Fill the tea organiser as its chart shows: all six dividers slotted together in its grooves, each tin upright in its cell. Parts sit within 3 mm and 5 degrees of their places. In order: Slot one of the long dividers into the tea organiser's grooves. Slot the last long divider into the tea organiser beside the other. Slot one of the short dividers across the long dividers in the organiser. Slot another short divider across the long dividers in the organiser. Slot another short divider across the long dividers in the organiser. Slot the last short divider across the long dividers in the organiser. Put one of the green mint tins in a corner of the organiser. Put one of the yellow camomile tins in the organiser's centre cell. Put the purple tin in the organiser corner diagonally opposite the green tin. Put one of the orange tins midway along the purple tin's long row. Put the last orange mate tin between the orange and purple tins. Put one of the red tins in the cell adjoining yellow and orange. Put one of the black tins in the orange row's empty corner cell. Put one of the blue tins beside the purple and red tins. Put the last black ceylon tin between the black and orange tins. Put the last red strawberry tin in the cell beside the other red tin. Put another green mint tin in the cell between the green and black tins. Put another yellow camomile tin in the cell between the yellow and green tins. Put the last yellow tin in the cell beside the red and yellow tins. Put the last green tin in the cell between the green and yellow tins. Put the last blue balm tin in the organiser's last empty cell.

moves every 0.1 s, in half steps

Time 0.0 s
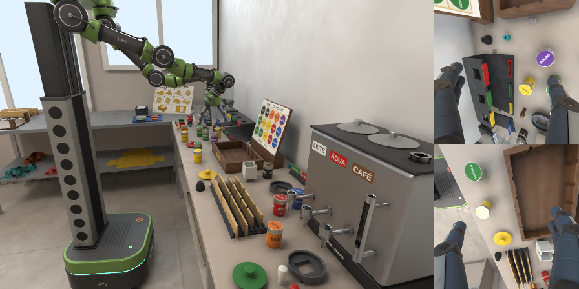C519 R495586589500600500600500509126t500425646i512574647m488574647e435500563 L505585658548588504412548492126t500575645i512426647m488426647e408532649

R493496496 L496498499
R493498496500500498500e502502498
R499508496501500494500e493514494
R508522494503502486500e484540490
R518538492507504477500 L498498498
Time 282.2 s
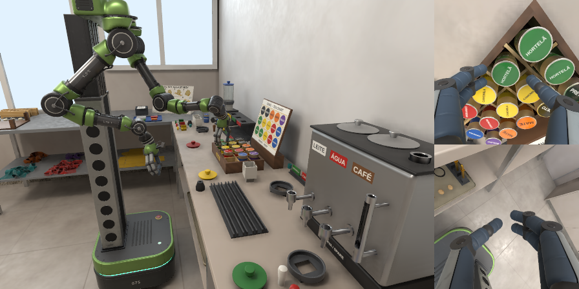C519 R428632525527578444468452418012t500485646i512514647m488514647e331547518 L510616598499600500563501578061t500540646i512462647m488461646e422565623

L497444501
L497454501
L497472501
hold
hold
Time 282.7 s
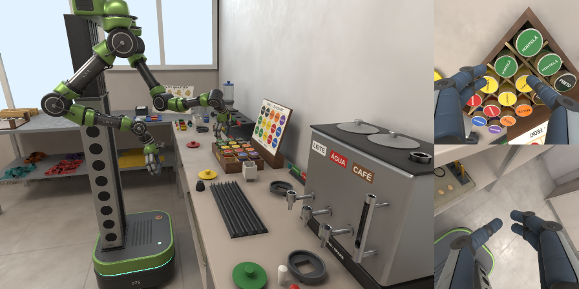C519 R428632525527578444468452418012t500485646i512514647m488514647e331547518 L510609598499600500563501578061t500540646i512461647m488461646e422564623

hold
B500501499
B503507490
B509518473
B516530456
B520539445
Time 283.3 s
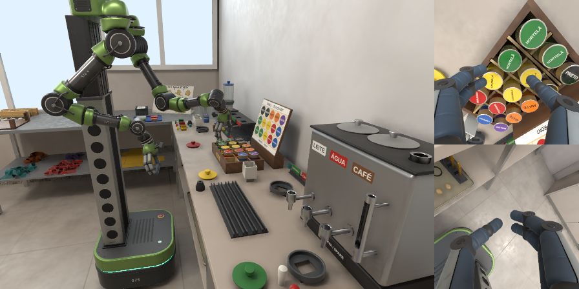C519 R424632527523578443462453420012t500485646i512514647m488514647e328547528 L511609594499600500568500573061t500540646i512461647m488461646e426565627

B522542441
B521539444
B516531454
B510520469
hold
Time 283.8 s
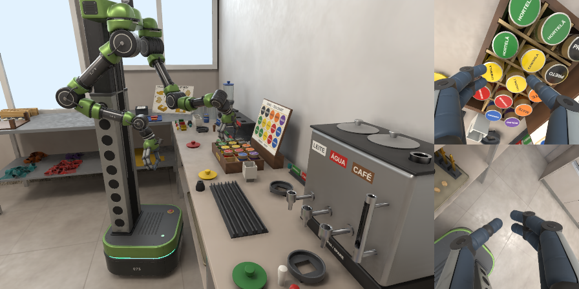C519 R419632540512578438449452429012t500485646i512514647m488514647e323547557 L517609590499600500581501559061t500540646i512461647m488461646e438564635

hold
hold
hold
hold
hold
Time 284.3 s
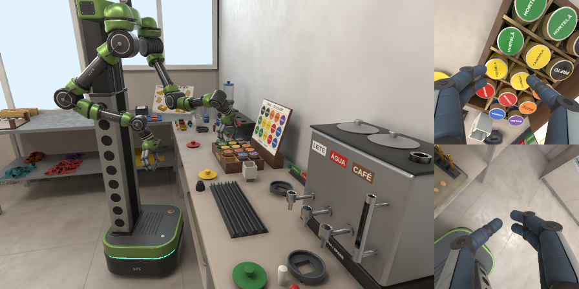C519 R418632538512578439448453429012t500485646i512514647m488514647e323547556 L516609588499600500581500559061t500540646i512461647m488461646e438564635

hold
hold
hold
L498480502
L497458510
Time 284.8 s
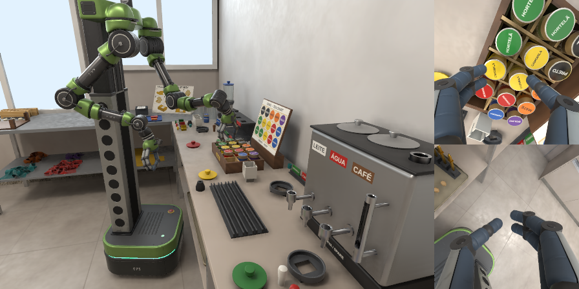C519 R419632539512578439448452429012t500485646i512514647m488514647e323547557 L516608589499600500581501559061t500540646i512461647m488461646e439564635

L500436526500496500500
L498426546500494500500
L500430572500490500500
L499444594500486500500
L499464614500482500500
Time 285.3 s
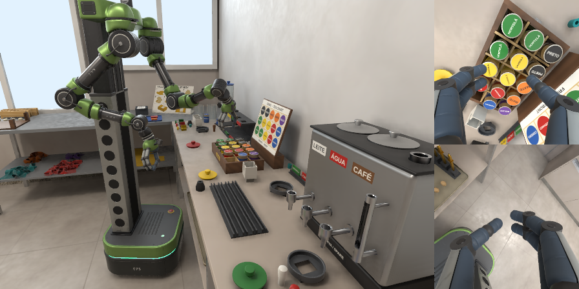C519 R419632539512578439448452429012t500485646i512514647m488514647e323547557 L517595600499600500577500563061t500540646i512461647m488461646e439566639

L500480626500480500500
L500492634500480500500
L498496636500480500500
L495498638502480500500
L494498636502478500500
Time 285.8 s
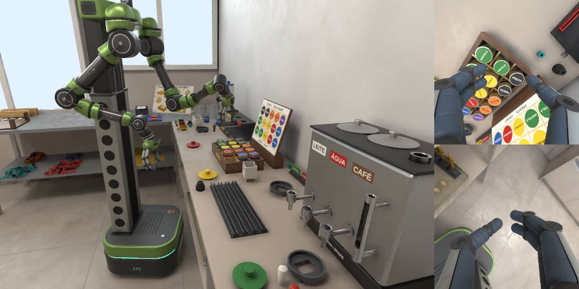C519 R419632539512578439448452429012t500485646i512514647m488514647e323547557 L517592628500600499567501574061t500540646i512461647m488461646e435572651

L492498636502478500500
L490500636500478500500
L487500637500480500500
L485500637502480500500
L483500637502480500500
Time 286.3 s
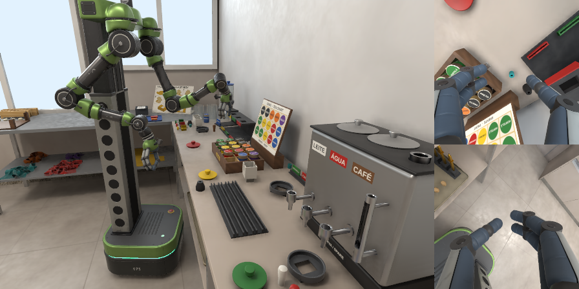C519 R419632539512578439448452429012t500485646i512514647m488514647e323547557 L515592658500600499554501584061t500540646i512461647m488461646e431575662

L484498635502478500500
L482498635502478500500
L480498635502478500500
L476500635502478500500
L474500632500478500500
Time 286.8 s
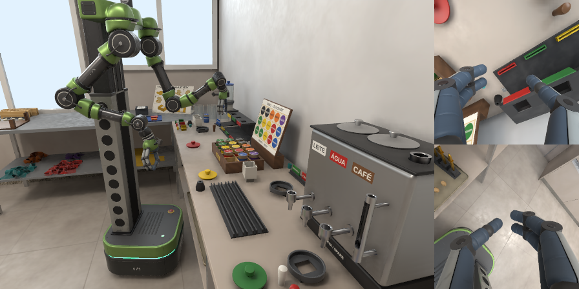C519 R419632539512578439448452429012t500485646i512514647m488514647e323547557 L511592687499600499540501592061t500540646i512461647m488461646e428576671

L472500632500478500500
L472498632502480500500
L470498632502480500500
L468498632502478500500
L466500632502478498500
